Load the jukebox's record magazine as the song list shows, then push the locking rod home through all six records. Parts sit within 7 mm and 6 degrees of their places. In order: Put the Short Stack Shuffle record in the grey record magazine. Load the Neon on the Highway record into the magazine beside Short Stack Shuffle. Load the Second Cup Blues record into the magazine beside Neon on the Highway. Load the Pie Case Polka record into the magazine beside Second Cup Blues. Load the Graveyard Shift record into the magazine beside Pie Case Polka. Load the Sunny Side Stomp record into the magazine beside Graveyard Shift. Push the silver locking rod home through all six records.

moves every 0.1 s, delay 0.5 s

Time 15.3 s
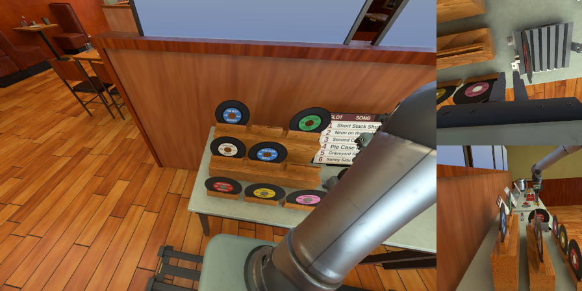C547 R633615339500600500595500470012e566528285

R458476525500517500500
R458475525500517500500
R458476525500517501500
R458477525500517501500
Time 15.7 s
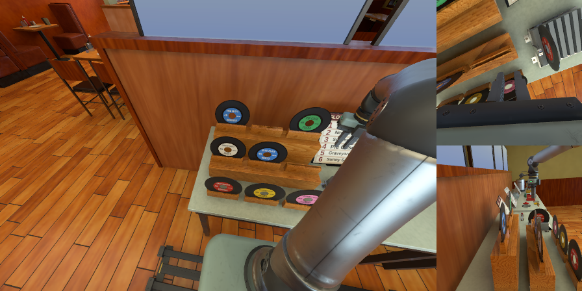C547 R615603350500600500585500447024e557525282

R458477525500517500500
R458477525500517500500
R457478525500517500500
R456481526500517500500
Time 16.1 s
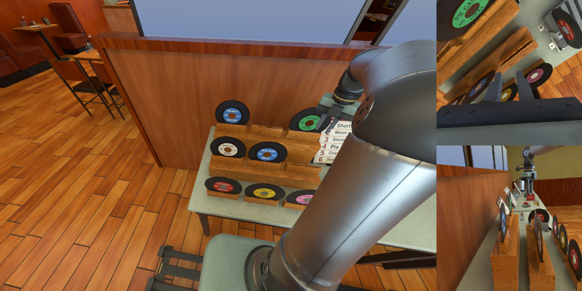C547 R596592361500600500568500427024e552524282

R455484526500517500500
R454487526500517501500
R454490525501517501500
R453494525501517500500
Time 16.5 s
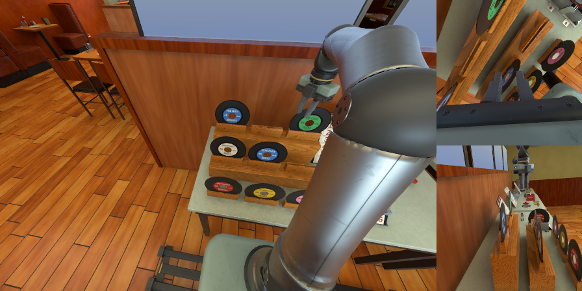C547 R577582372501600500547499411024e547525286

R452497525500517500500
R452501526500517500500
R453504525500516500500
R455506523500514500500
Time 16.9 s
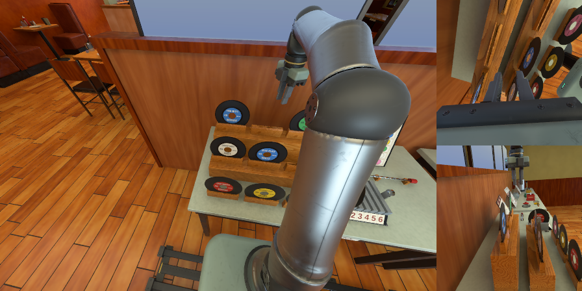C547 R557576383500600500522500402024e542528295

R459509521501510501500
R466511517501507501500
R474512513500504500500
R482513509
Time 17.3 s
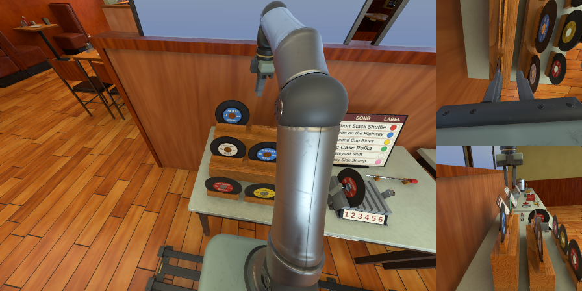C547 R536576394501600500496500400024e535535306

R490512505
R496508502
R498505501
hold
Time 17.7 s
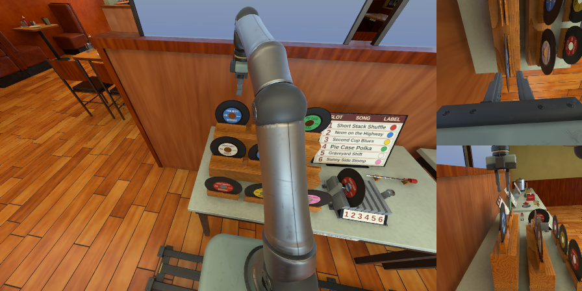C547 R521580402500600500485500401024e528543315

hold
hold
R500508500
R500516500
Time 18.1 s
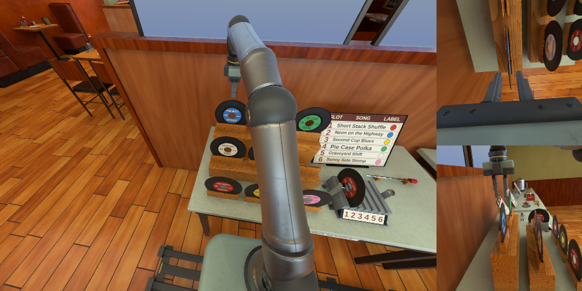C547 R518584403500600500485500401024e527544315

R500520500500501500500
R500520500
R500519500
R501516500
R501511500
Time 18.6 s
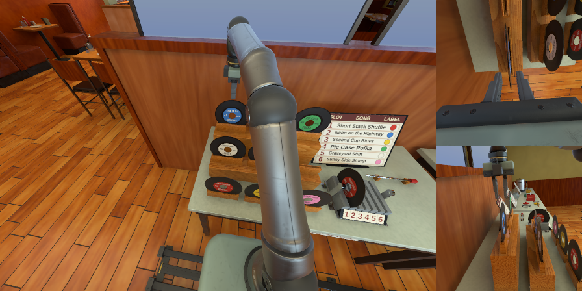C547 R518587403500600500485500401024e527543315

R500506500
R499503500
hold
hold
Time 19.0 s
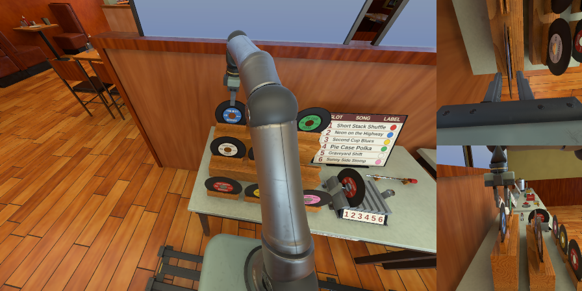C547 R518595403500600500484500401024e527542314

R501500500500500500476
hold
R500500500
hold
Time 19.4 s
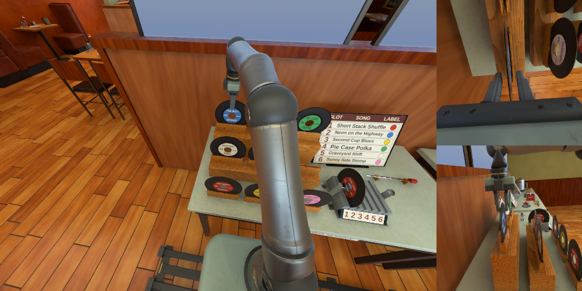C547 R518598403500600500484500401024e526542314

R500499500
R500494500
R500488500
R500483500
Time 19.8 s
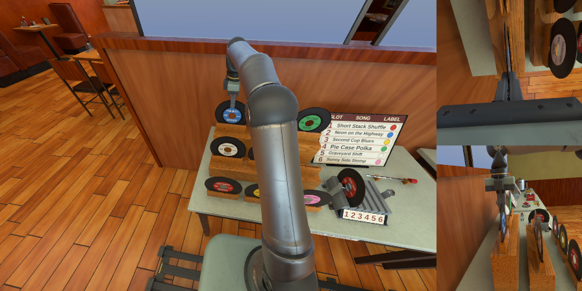C547 R518598403500600500484500401001e526542314

R500480500
R500481500
R500485500
R500492500
R500497500
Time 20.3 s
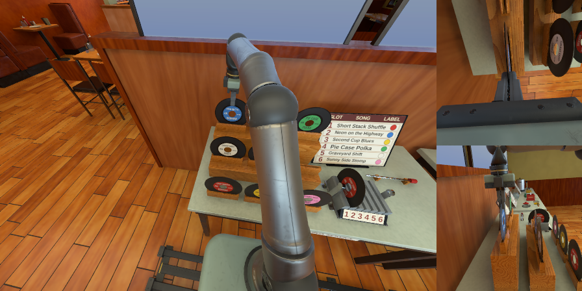C547 R518593403500600500484500401001e527542314

hold
hold
R507495496500499500500
R515490492
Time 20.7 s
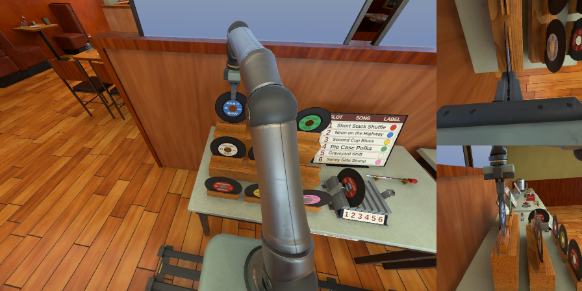C547 R518587403500600500484500401001e527543315

R524489488500498500500
R531493485500496500500
R539494480500493500500
R545494476500490500500
R548496475500487500500
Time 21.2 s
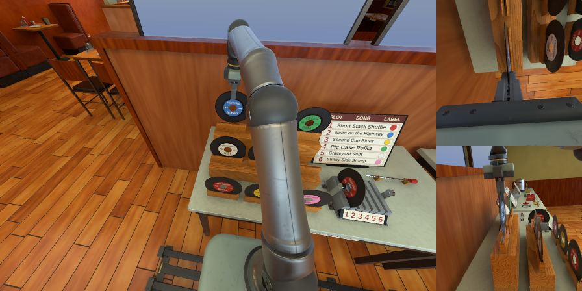C547 R520585402500600500485500401001e528541313

R549497475500485500500
R548498475500484500500
R549498475500483500500
R549498475499483499500
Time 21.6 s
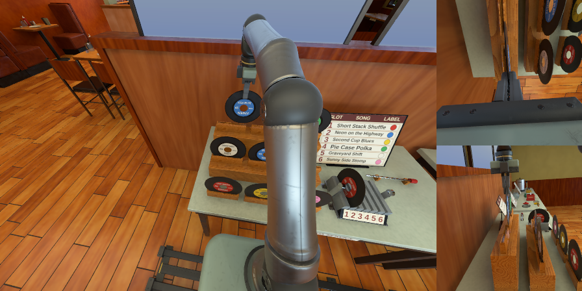C547 R535582395500600500493500400001e535534303

R549499475499484499500
R548500475500484500500
R549500475500484500500
R549500475500484500500
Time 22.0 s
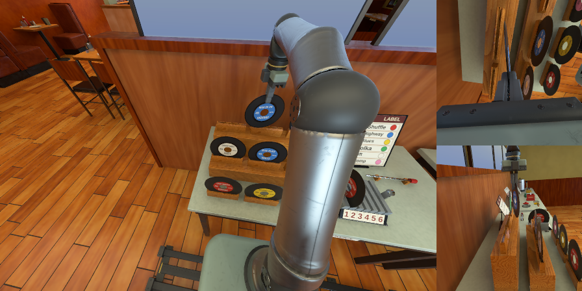C547 R556581383500600501516501401001e543528293

R548500475500484500500
R549500475499483500500
R549500475499483499500
R549500475500484499500
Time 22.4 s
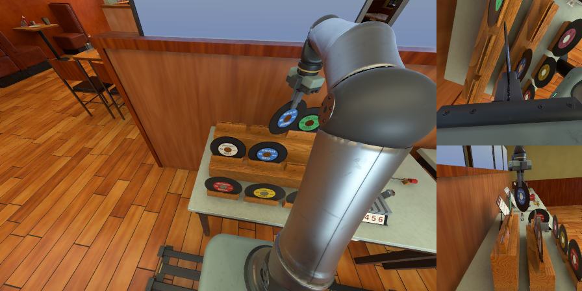C547 R578581372500600500540500409001e548525286

R548500475500484500500
R549502476500484500500
R549504475500484500500
R549504474500483500500
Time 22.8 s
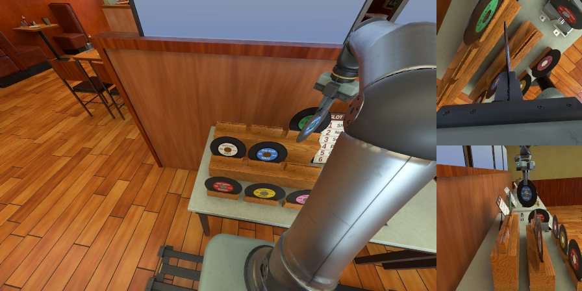C547 R600581361500600500562500422001e554525283

R548507475500483499500
R547510476500484499500
R545513475500484500500
R542520476500485500500
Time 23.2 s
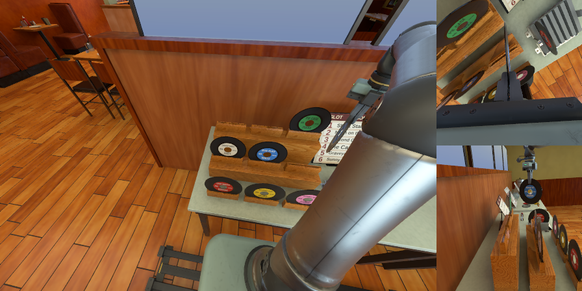C547 R621581350500600500579500439001e561526283

R535526477500486499500e517508504
R524534481500489499500
R515541485499491499500
R508544490500494500500
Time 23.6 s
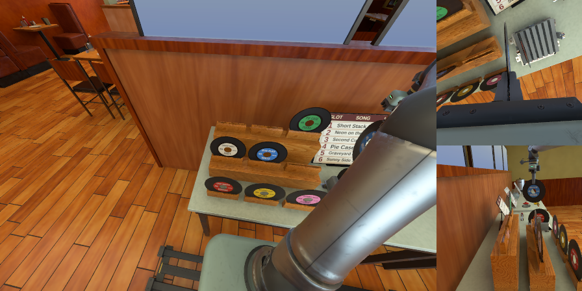C547 R642585339500600500592500461001e571530285

R502544495500497500500
R500542498
R499539499
R500534500
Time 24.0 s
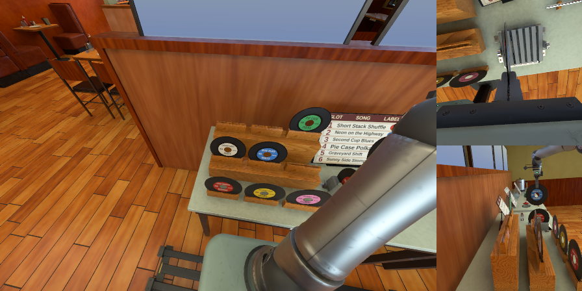C547 R656598330500600500598500480001e577532286

R500529500
R500525500
R500523500
R500523500
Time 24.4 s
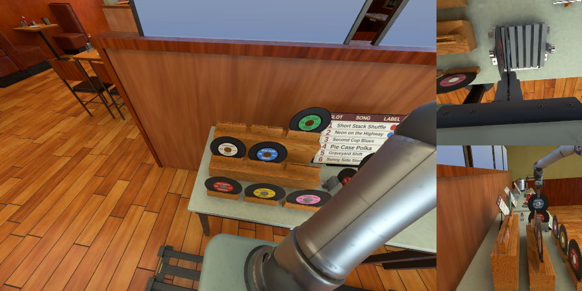C547 R657617327500600500599500484001e580534288

R500523500
R500521500
R500518500
R499512500
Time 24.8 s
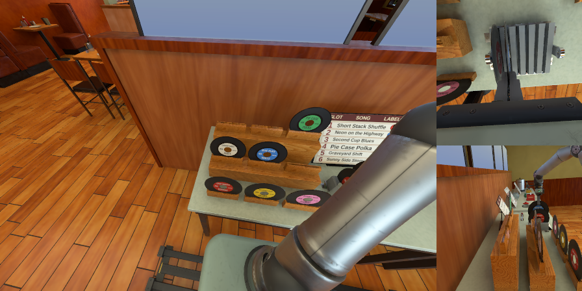C547 R657630327500600500599500484001e583537290

R500507500
hold
hold
hold
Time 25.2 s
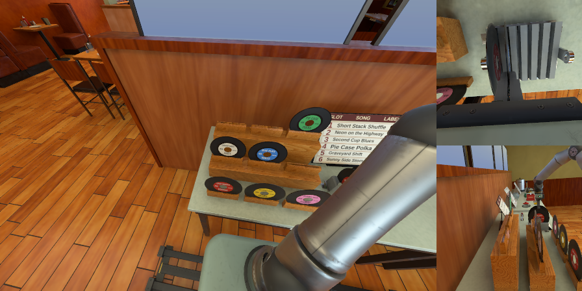C547 R657640327500600500599500484001e585539292

hold
R500500500500500500511
hold
hold
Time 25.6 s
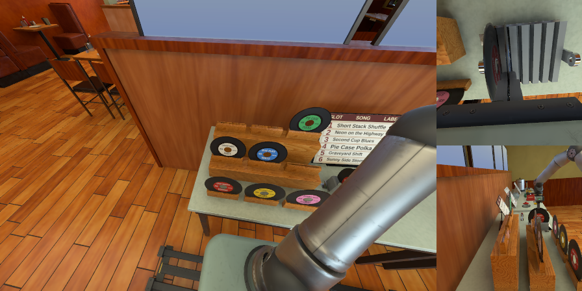C547 R657643327500600500599500484001e586540293

hold
R500498500
R500490500
R500480500
R500472500
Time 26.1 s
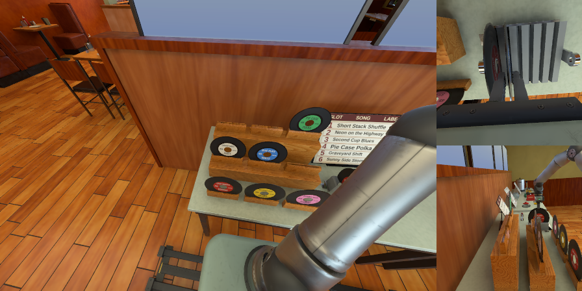C547 R657643327500600500599500484012e586540293

R498469500
R491472500500501500500
R482477499500503500500
R471481498500507500500
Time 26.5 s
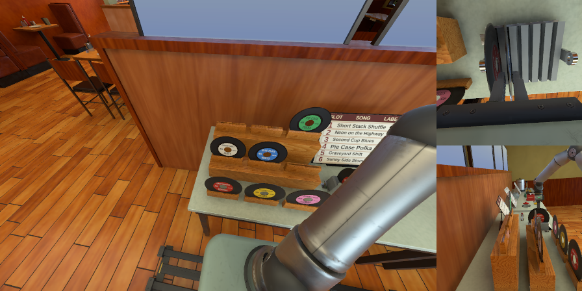C547 R657638327500600500599500484012e585539292

R463482498500512500500
R460484498500516500500
R460487498500518500512
R460489498500518501500
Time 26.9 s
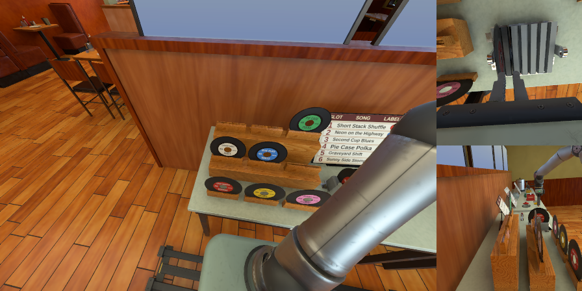C547 R653626327500600500598500482012e579534288

R460489497500518501500
R460489497500519501500
R459490498499519501500
R460490498499519500500
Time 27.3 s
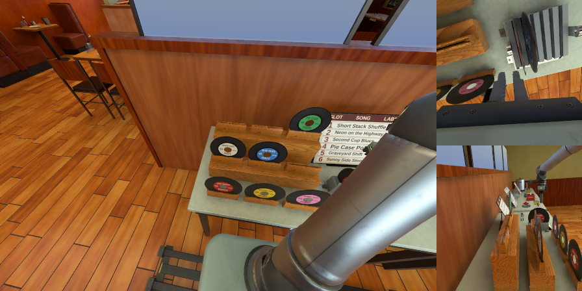C547 R636619326501600500592499460025e565526281

R460490498500519500500
R459491498500518501500
R460492498500518501500
R459494498500519500500
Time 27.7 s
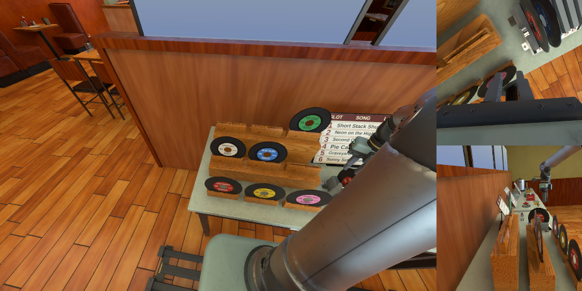C547 R618614325500600500577500436024e555521271

R458496497500519500500
R459499498500519501500
R459502498500519501500
R459507498500519501500
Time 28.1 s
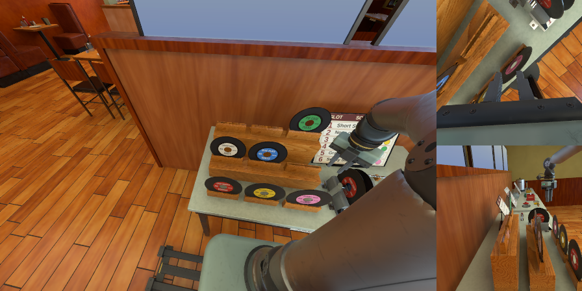C547 R600610324501600500556500417024e547519259

R460510498500519500500
R461513499500519500500
R462516499500518501500
R464520498500517501500
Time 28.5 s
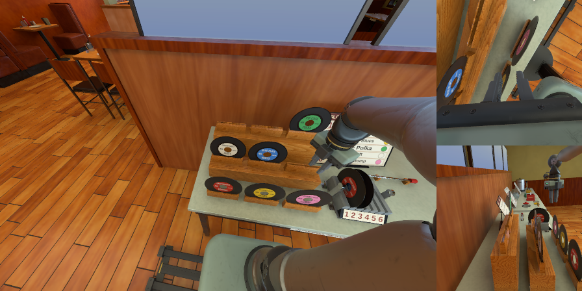C547 R582610323501600500529500404024e542519249

R467523498500514500500
R474523499501510500500
R482521500501506501500
R490517499
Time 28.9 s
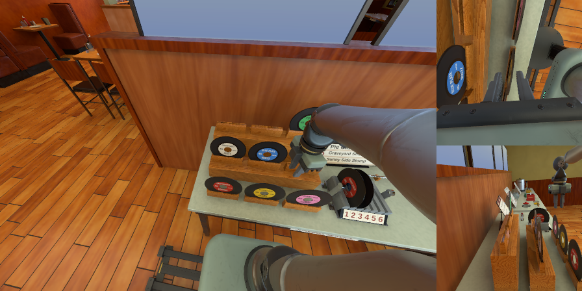C547 R564616323500600500501500400024e540519244

R495513499
R498507500500500500500
hold
hold
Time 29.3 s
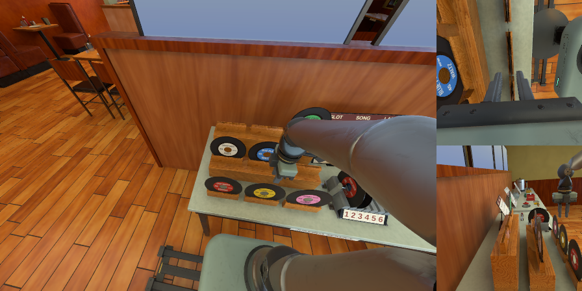C547 R553625322500600500485500401024e539519246

hold
R500508500
R500516499
R500520499
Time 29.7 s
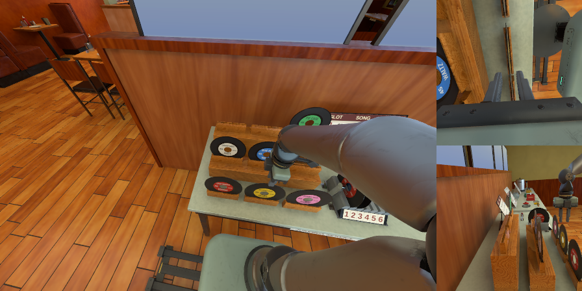C547 R551629322500600500484500401024e540519248

R500520500
R500519500
R500516500
R500511499
R500507500
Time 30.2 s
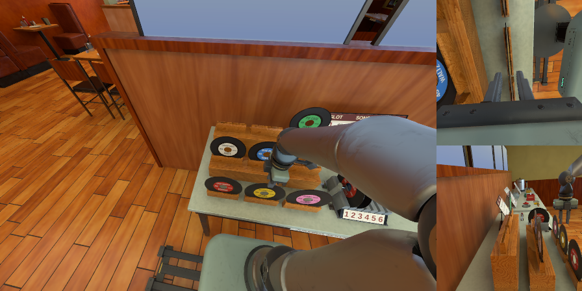C547 R551634322500600500484500401024e541519252

hold
hold
R500500500500500500476
hold
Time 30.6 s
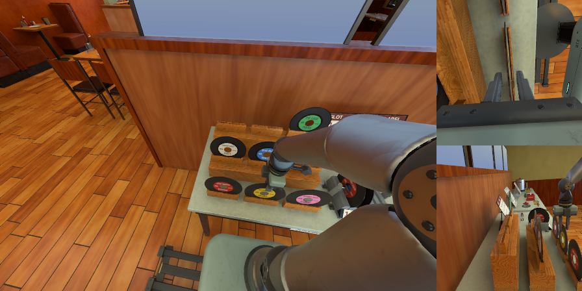C547 R551642322500600500484500401024e542519259

hold
hold
R500499500
R500494500
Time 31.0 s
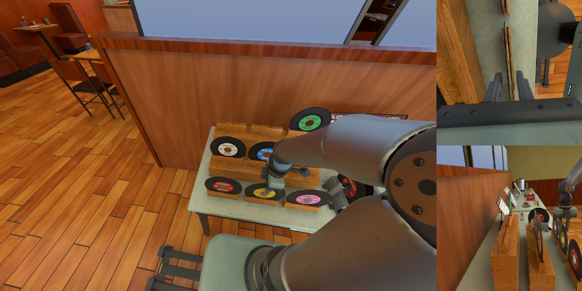C547 R551643322500600500484500401024e542519259

R500488500
R500482500
R500480500
R500481500
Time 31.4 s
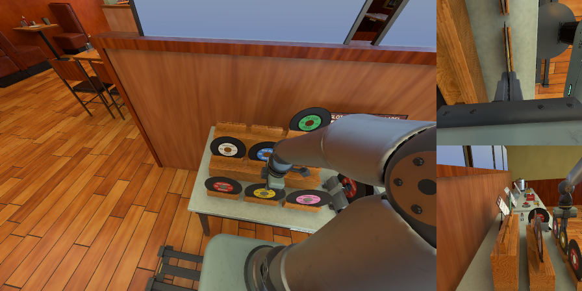C547 R551643322500600500484500401001e542519259

R500485500
R500492500
hold
hold
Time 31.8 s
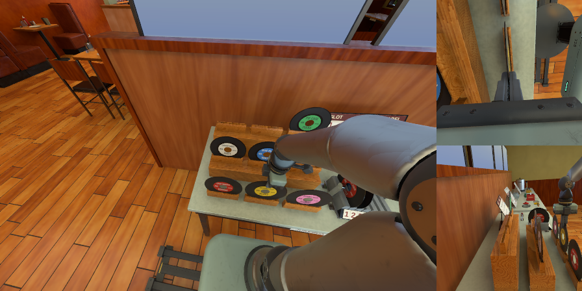C547 R551636322500600500484500401001e541519253

hold
R502491501
R504481503500499500500
R509475506500497500500
